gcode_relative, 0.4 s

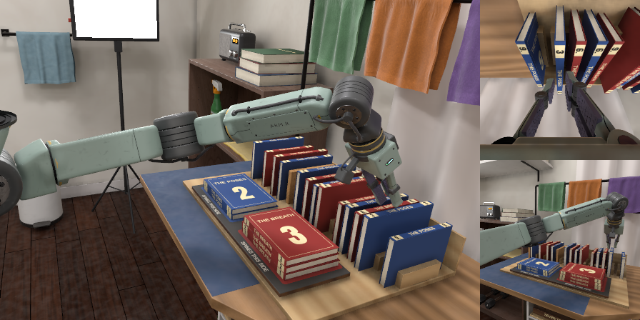R 948 -232 179, 57 0 -82, 0 100 0, 19. Base. Camera 339 -748 526, 42 83 -36, 90 -43 5

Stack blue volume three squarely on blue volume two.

G91 G1 X6.0 Y0.3 Z-7.6 A0.0 B0.2 C0.2 S18.8
